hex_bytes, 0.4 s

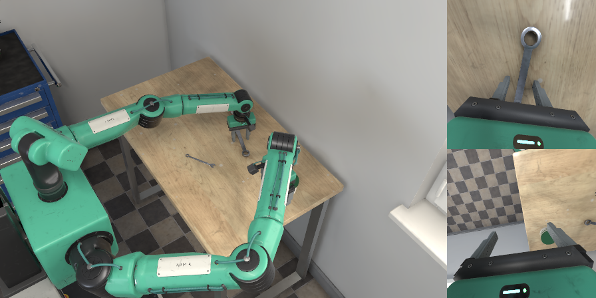R 174 1166 874, 0 100 0, -55 0 83, 110. L 82 1412 1330, 0 100 -1, -97 0 -23, 50. Camera 1424, 0 74 67, 100 -1 0

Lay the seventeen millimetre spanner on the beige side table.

7FF8018008008008000007F57FE8027F7801800E82
